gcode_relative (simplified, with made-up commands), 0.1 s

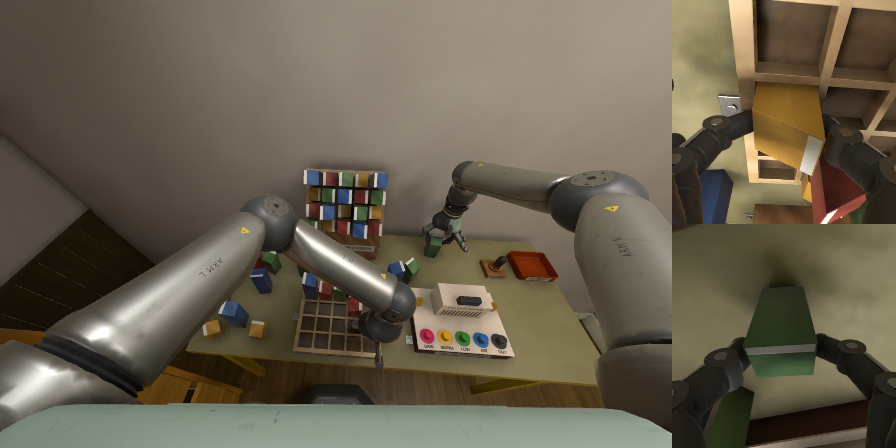R 645 -376 92, 0 0 -100, -25 -97 0, 35, tips 0 -28 145, 23 99 133, 0 25 146, -23 98 133. L 352 -106 44, 26 -1 -97, 6 100 0, 34, tips 0 27 144, 23 -78 145, 0 -24 146, -23 -78 145. Base. Camera 135 -3 768, 66 1 -75, 1 -100 0

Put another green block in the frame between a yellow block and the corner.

T1 G91 G1 X-0.1 Y0.0 Z9.4 A0.0 B0.0 C0.0 S19.3
T1 M100 (thumb) 0.0 1.4 -0.7
T1 M100 (index) 0.0 -2.1 1.4
T1 M100 (ring) 0.0 -2.3 1.7
T2 G91 G1 X0.1 Y0.0 Z-1.3 A0.0 B0.0 C0.0 S19.1
